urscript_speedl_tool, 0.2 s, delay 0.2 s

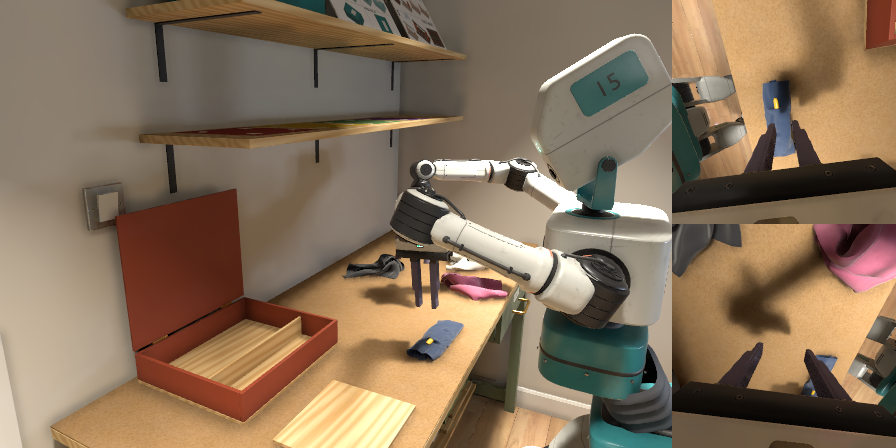R 223 450 1360, -11 97 -21, 87 -1 -50, 77. L 222 485 1114, 9 100 -1, -86 8 50, 30. Base. Camera 596, 0 25 97, 100 1 0

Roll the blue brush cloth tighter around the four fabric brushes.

speedl(in_tool([-0.065, 0.099, 0.064, -0.02, 0.11, 0.01]), a=5) # right
rq_move(156) # right
speedl(in_tool([0.048, -0.024, 0.039, -0.09, -0.02, 0.00]), a=5) # left
rq_move(216) # left
set_base([0.000, 0.000, 0.00])
